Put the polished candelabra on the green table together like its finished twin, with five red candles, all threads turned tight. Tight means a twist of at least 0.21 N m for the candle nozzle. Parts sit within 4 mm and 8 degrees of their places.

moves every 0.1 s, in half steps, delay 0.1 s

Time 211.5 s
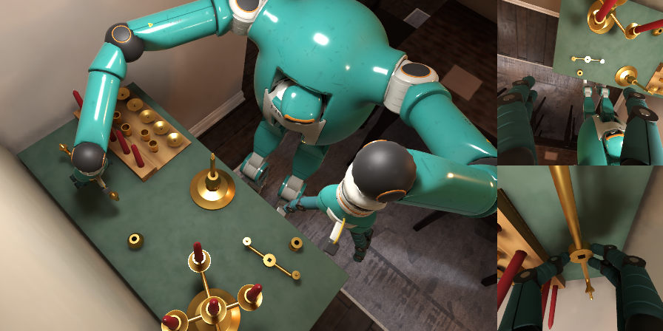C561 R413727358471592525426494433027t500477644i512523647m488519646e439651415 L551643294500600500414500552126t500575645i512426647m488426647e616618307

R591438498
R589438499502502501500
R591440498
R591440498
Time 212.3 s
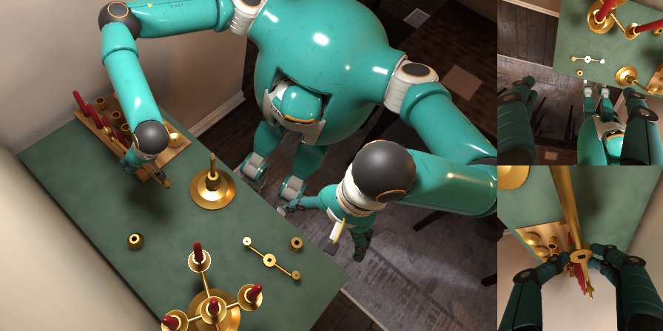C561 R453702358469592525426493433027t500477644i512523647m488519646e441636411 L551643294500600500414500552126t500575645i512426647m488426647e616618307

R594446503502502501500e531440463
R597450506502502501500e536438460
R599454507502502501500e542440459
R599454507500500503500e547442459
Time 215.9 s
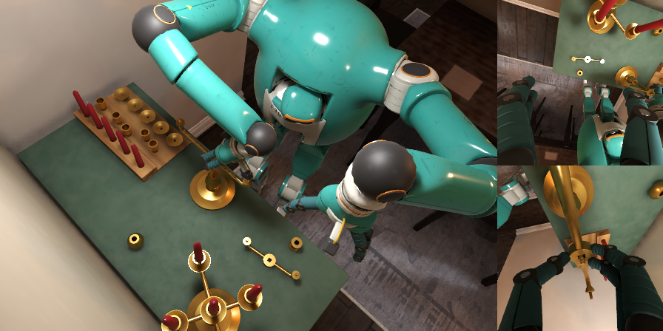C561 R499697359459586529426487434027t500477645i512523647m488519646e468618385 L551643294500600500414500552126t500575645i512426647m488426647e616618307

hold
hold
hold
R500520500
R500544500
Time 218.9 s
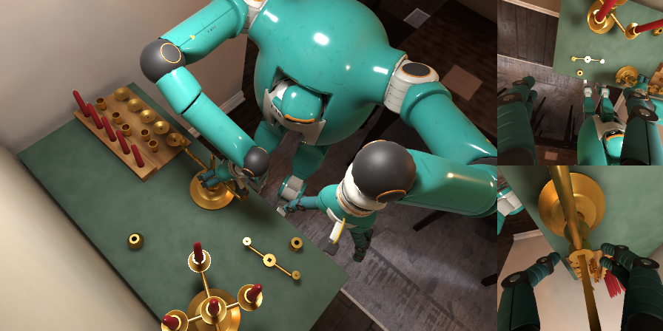C561 R499721359459586529426487434060t500461645i512538646m488537646e470633379 L551643294500600500414500552126t500575645i512426647m488426647e616618307

R517464486500504500500
R511474491501510498500
R499486492501520498500
R489494488498528499500
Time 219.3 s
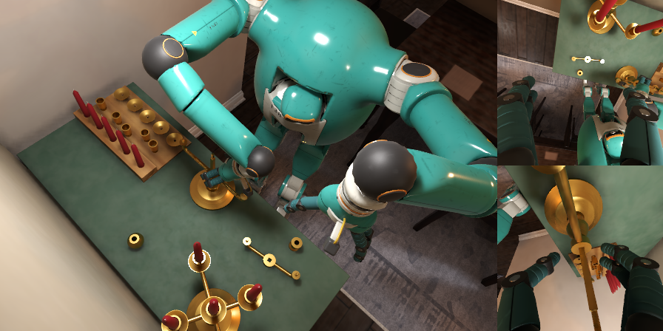C561 R502715357461587531422488438060t500461645i512538646m488537646e471630379 L551643294500600500414500552126t500575645i512426647m488426647e616618307

R484496484498534499500
R481496482500538497500
R479498482500538497500
R477500481498536499500
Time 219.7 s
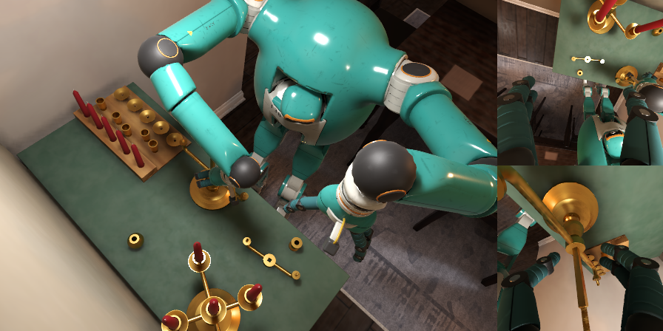C561 R498714353474587541407489464060t500461645i512538646m488537646e468632381 L551643294500600500414500552126t500575645i512426647m488426647e616618307

R475502479498536499500
R475502479498536499500
R474502481498538499500e491506505
R474502481498538499500
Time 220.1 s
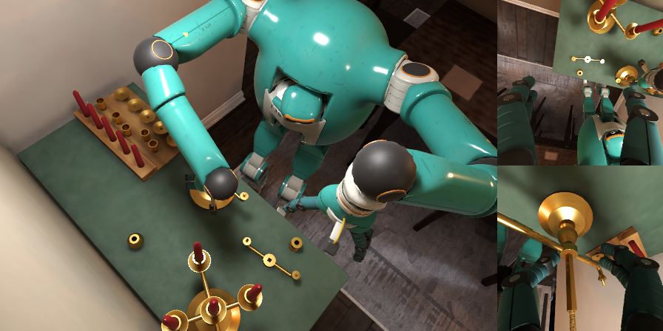C561 R493715349487588546401490492060t500461645i512538646m488537646e465634382 L551643294500600500414500552126t500575645i512426647m488426647e616618307

R474502481498536499500
R474504481500536500500
R474506481500536500500
R474506484497536500500
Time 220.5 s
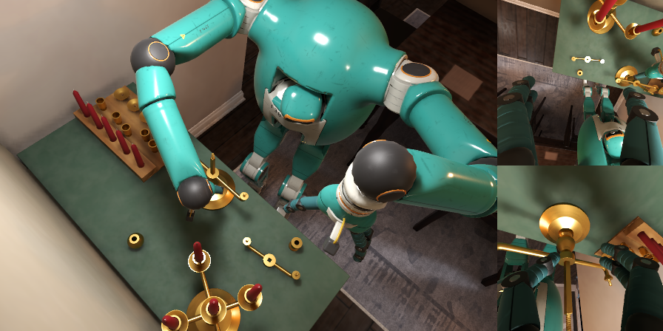C561 R487715345501588547402491519060t500461645i512538646m488537646e463637383 L551643294500600500414500552126t500575645i512426647m488426647e616618307

R473506483497538500500
R473506483498538499500
R474508484498536499500
R472508484497536500500
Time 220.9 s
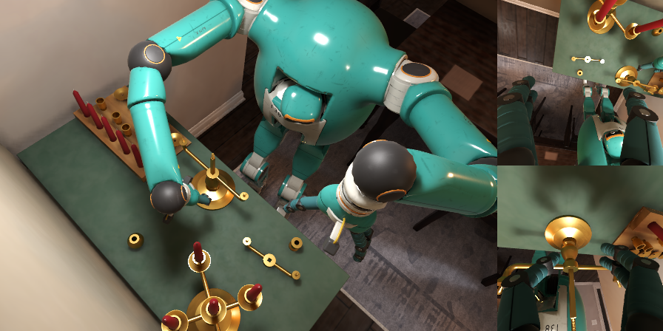C561 R482717341515589544412492546060t500461645i512538646m488537646e461640385 L551643294500600500414500552126t500575645i512426647m488426647e616618307

R472510484499536502500
R472508484499536502500
R474510484497536500500
R473510485497538500500
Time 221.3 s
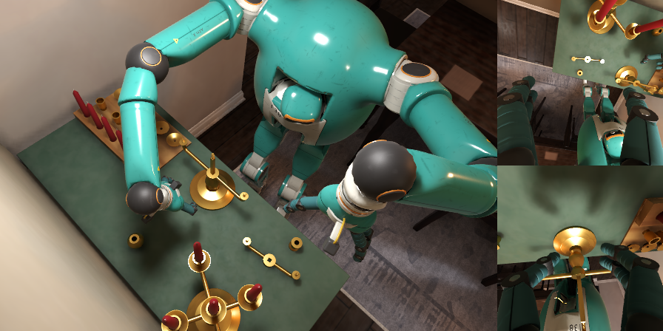C561 R476719337526589537428492569060t500461645i512538646m488537646e458643387 L551643294500600500414500552126t500575645i512426647m488426647e616618307

R472510484497538500500
R472510484499536502500
R473512483499536502500
R473512483497538500500
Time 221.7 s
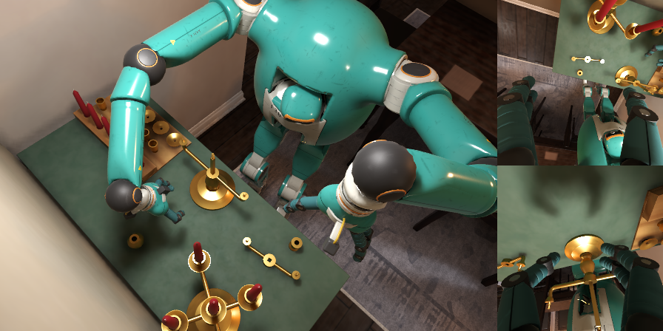C561 R471721334534590529447493585060t500461645i512538646m488537646e457646388 L551643294500600500414500552126t500575645i512426647m488426647e616618307

R470514483497538500500
R470514483499536502500
R470514483499536502500
R471516481499536502500
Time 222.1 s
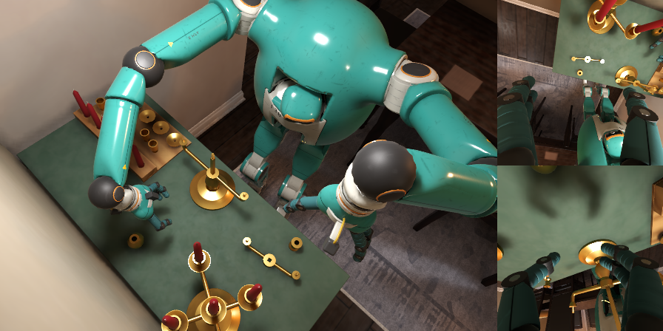C561 R464724329541590516477494597060t500461645i512538646m488537646e455650390 L551643294500600500414500552126t500575645i512426647m488426647e616618307

R470516480499538502500
R470516480496538502500
R469516481497536503500e496506505
R470516480499536502500e500506500
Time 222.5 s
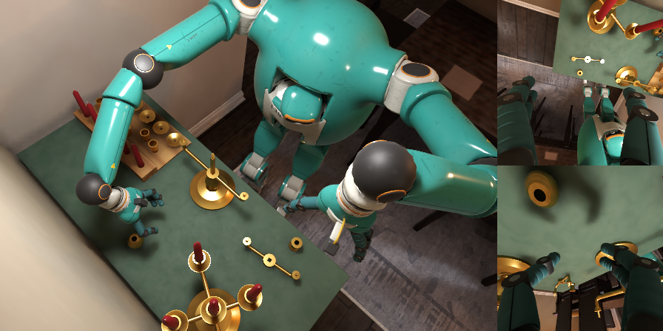C561 R457728325542591503505495600060t500461645i512538646m488537646e454652391 L551643294500600500414500552126t500575645i512426647m488426647e616618307

R471516478499536502500e502512501
R468518479497538503500e500514503
R470518477497538503500e500512503
R473520480499536504500e499512502
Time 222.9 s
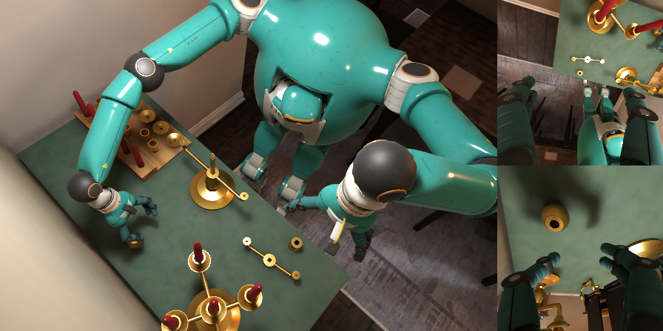C561 R450731320540591489533496594060t500461645i512538646m488537646e455655391 L551643294500600500414500552126t500575645i512426647m488426647e616618308

R474520481499536504500e497510503
R473514480499538504500
R477516484499536504500
R485518487499534504500
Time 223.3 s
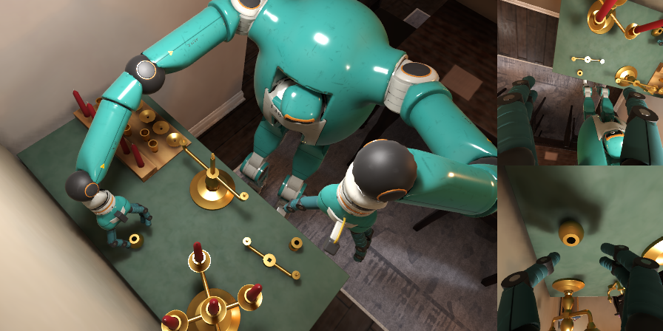C561 R445735315533592479558498582060t500461645i512538646m488537646e454657392 L551643294500600500414500552126t500575645i512426647m488426647e616618307

R489510491499526504500
R495504496499512502500
hold
hold
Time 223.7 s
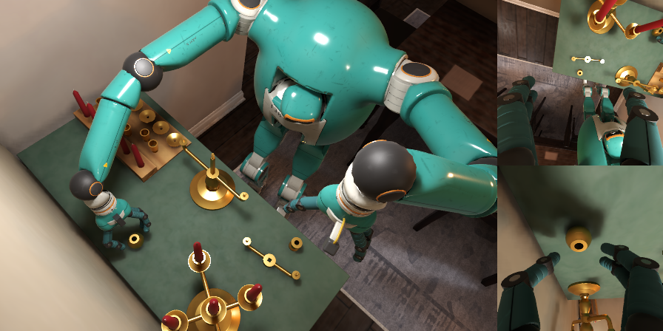C561 R443737314529592475567499574060t500461645i512538646m488537646e453656393 L551643294500600500414500552126t500575645i512426647m488426647e616618307

hold
R500500500499506502500
R500502500500510503500
R500502500502508501500
hold
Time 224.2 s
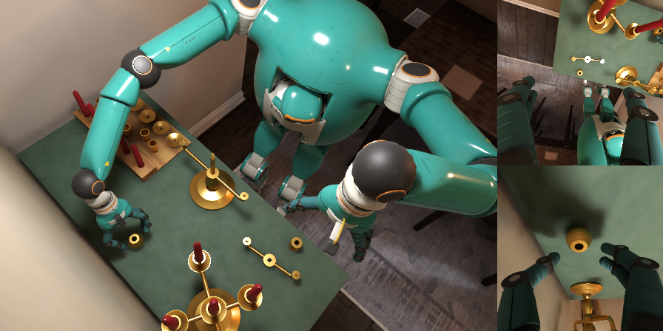C561 R443737314527593474570500571060t500461645i512538646m488537646e452655394 L551643294500600500414500552126t500575645i512426647m488426647e616618307

hold
hold
R496516499499500502500
R493534499
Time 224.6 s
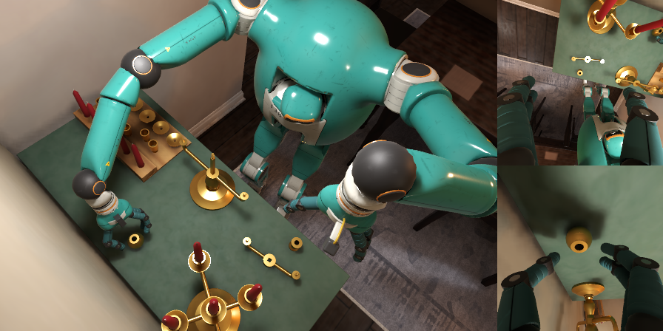C561 R443738314526593473571500571060t500461645i512538646m488537646e452656394 L551643294500600500414500552126t500575645i512426647m488426647e616618308

R496544499
R498538499
R500524500
hold
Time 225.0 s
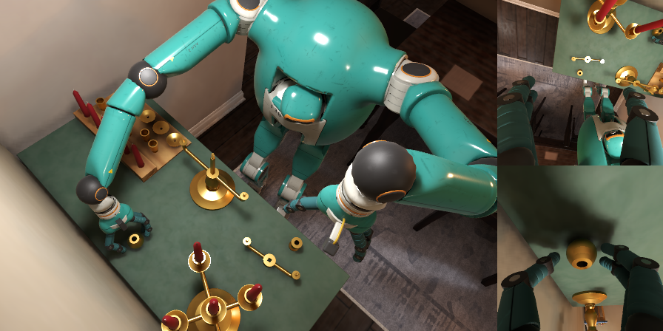C561 R442746314526593473571500571060t500461645i512538646m488537646e455663392 L551643294500600500414500552126t500575645i512426647m488426647e616618307

hold
hold
Rt500504500i500496500m500496500
R498500499t500505500i500495500m500495500
Ri500495500
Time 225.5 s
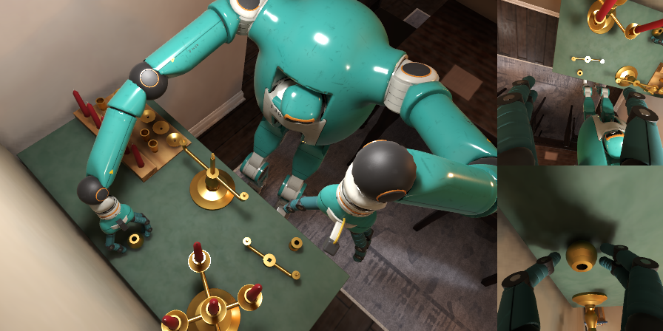C561 R442746314526593473571500570054t500464645i512536646m488535646e456663392 L551643294500600500414500552126t500575645i512426647m488426647e616618307

Rt500504500i500495500m500495500
Rt500504500i500495500m500495500
Rt500504500i500495500
Rt500504500i500501500m500495500
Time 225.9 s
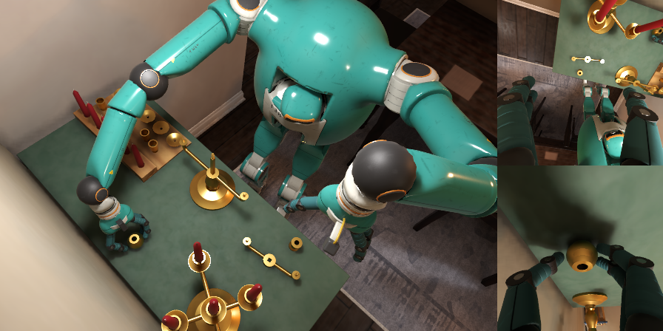C561 R442746314526593473571500571045t500468645i512531647m488530646e456663392 L551643294500600500414500552126t500575645i512426647m488426647e616618307

Rt500504500i500501500m500495500
Rt500504500m500501500
Rt500502500i500498500m500498500
Rt500507498i500493499m500493498
Rt500513496i500488498m500487497
R500498500t500515495i500488497m500486496
R500484500t500516496i500487497m500486497
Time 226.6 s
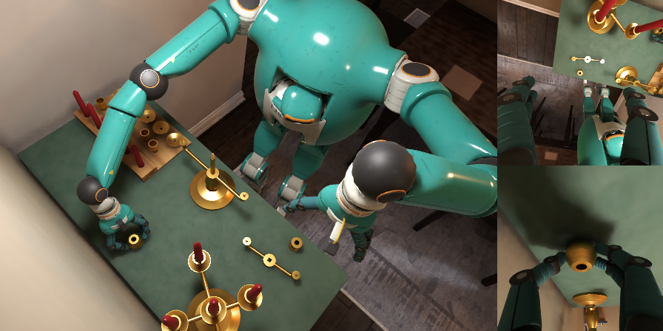C561 R442746314526593473571500571039t500472645i512529646m488527646e456663392 L551643294500600500414500552126t500575645i512426647m488426647e616618307

R500470500
R500464500
R500468503t500516495
R499480502
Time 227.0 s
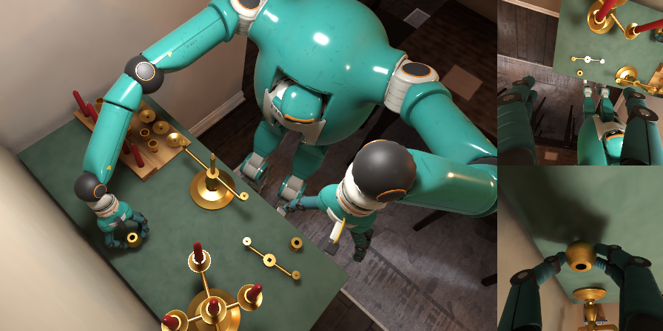C561 R442740314526593473571500570038t500472645i512528646m488527646e453659393 L551643294500600500414500552126t500575645i512426647m488426647e616618307

R497492500
hold
hold
R515478510500494500500
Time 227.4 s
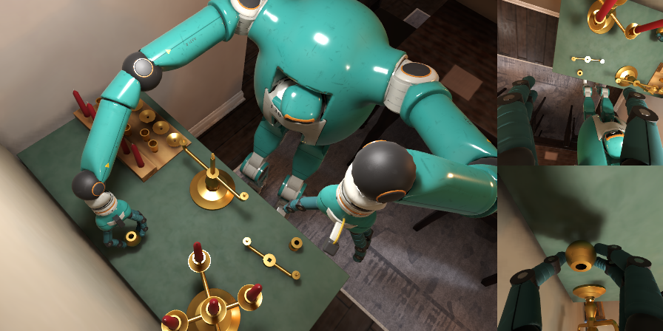C561 R442739314526593473571500570038t500472645i512528646m488527646e453657394 L551643294500600500414500552126t500575645i512426647m488426647e616618307

R532456521500488500500
R544438532499482502500
R556432542500480500500
R559426544501478498500
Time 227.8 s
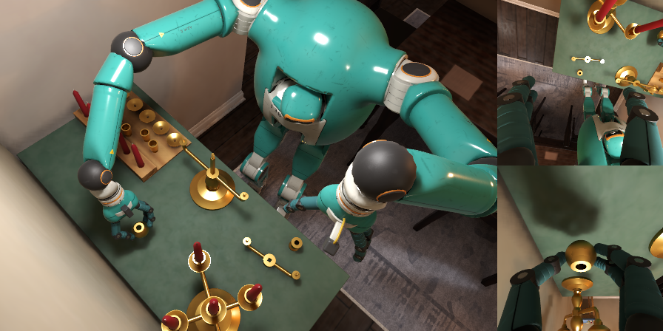C561 R451727320528593476562501578038t500472645i512528646m488527646e446643402 L551643294500600500414500552126t500575645i512426647m488426647e616618307

R561426546501476498500e485430537
R562426544501476498500
R561428546501476498500
R561428546501476498500
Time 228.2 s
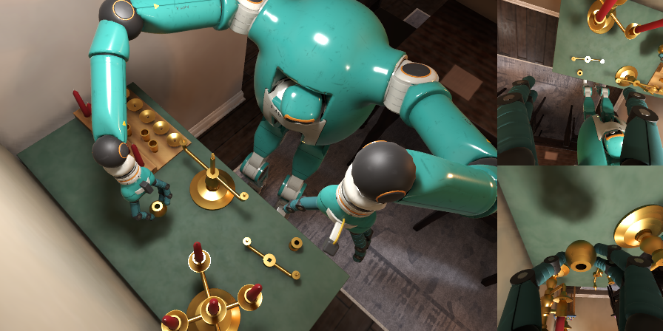C561 R464711330532593482547501588038t500472645i512528646m488527646e443629411 L551643294500600500414500552126t500575645i512426647m488426647e616618307

R560430547501476498500
R561430549501474498500
R563432550500474500500
R566436552500476500500
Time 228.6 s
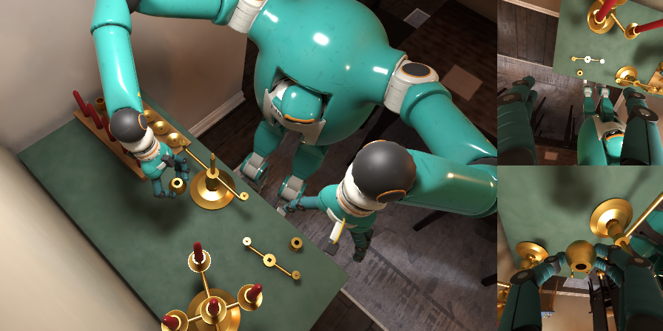C561 R478696341535593488530501595038t500472645i512528646m488527646e443619418 L551643294500600500414500552126t500575645i512426647m488426647e616618307

R566440555501476498500e505462528
R566446558501478498500e507464526
R565454557501480498500e505470525
R556470552501484498500
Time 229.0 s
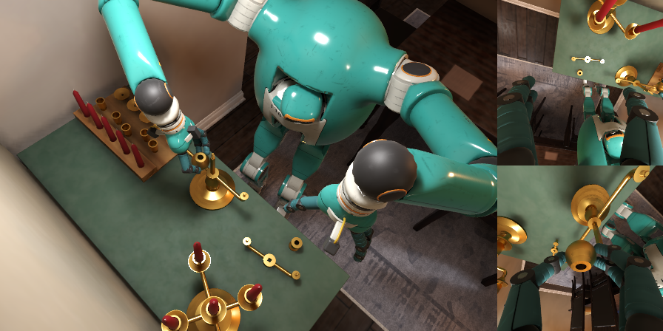C561 R491685352536593493515502599038t500472645i512528646m488527646e443613423 L551643294500600500414500552126t500575645i512426647m488426647e616618308

R542480540500490500500
R522488521
R508496506
hold
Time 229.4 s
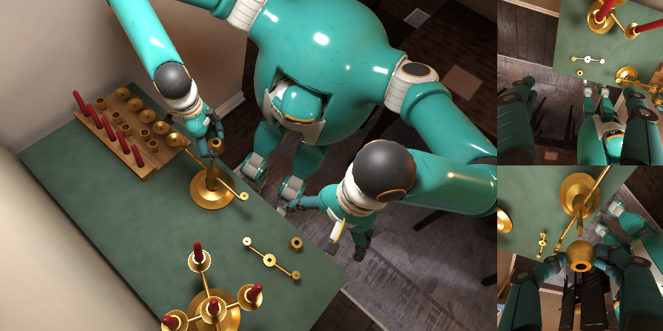C561 R498682359536593495509502600038t500472645i512528646m488527646e444610427 L551643294500600500414500552126t500575645i512426647m488426647e616618307

hold
R493510499500498497500
R488522498
R490528499
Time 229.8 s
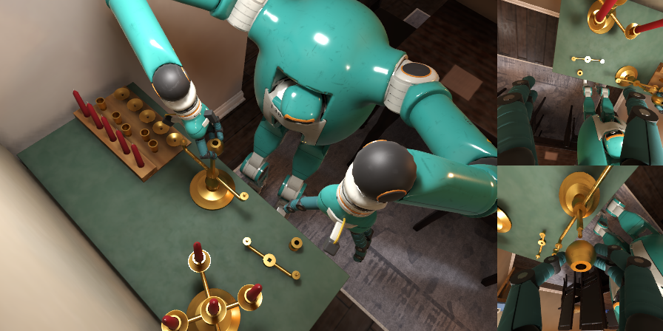C561 R497684359537593496508501600038t500472645i512528646m488527646e443611427 L551643294500600500414500552126t500575645i512426647m488426647e616618307

R496528499
R500530500
R502530501
R500530500
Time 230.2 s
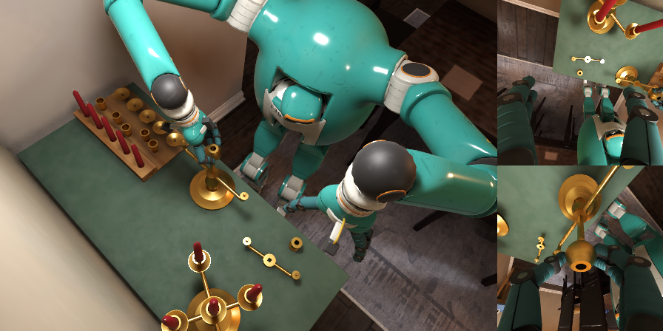C561 R497691359537593496508501600038t500472645i512528646m488527646e442614425 L551643294500600500414500552126t500575645i512426647m488426647e616618307

R500530500
R500538500e500510487
R500550500e499512486
R501560498
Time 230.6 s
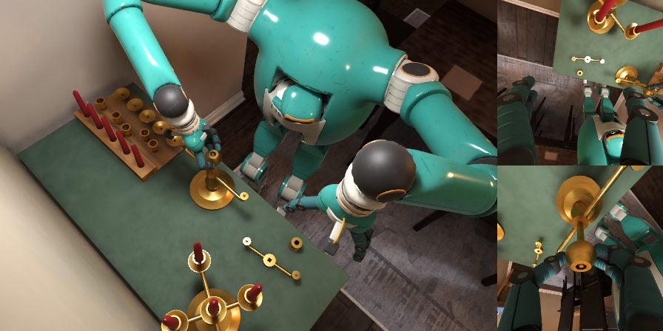C561 R497700359537593495508501600038t500472645i512528646m488527646e442617423 L551643294500600500414500552126t500575645i512426647m488426647e616618307

R503566500
R503558500
R503548500
R502534501
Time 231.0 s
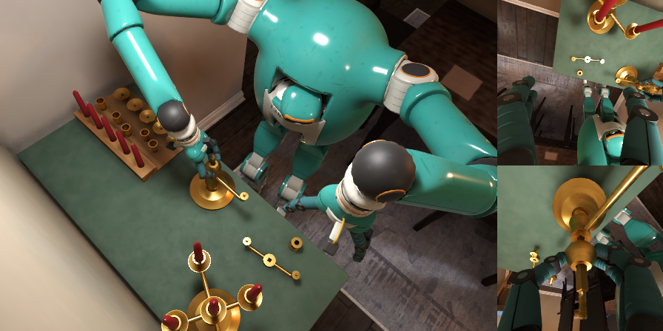C561 R497713359537593496508501600038t500473645i512528646m488527646e441623418 L551643294500600500414500552126t500575645i512426647m488426647e616618307

R502520501
R503510500
hold
hold
hold
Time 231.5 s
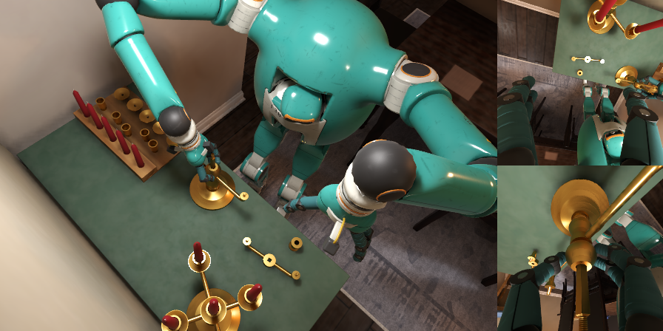C561 R497716359537593495509502600038t500473645i512529646m488527646e441624417 L551643294500600500414500552126t500575645i512426647m488426647e616618307

R500498500
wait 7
R500500500t500511497i500492499m500491498
Rt500503499i500498499m500497499
Rt500499500i500501500m500501500
Rt500498500i500502500m500502500
Rt500497500i500503500m500503500
Rt500496500i500504500m500505500
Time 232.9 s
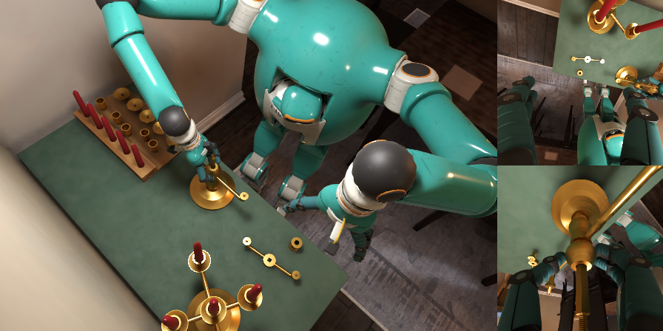C561 R497716359537593495508502600043t500470645i512531646m488530647e441624418 L551643294500600500414500552126t500575645i512426647m488426647e616618307

Rt500493500i500506500m500507500
Ri500504500m500505500
Ri500502500
hold
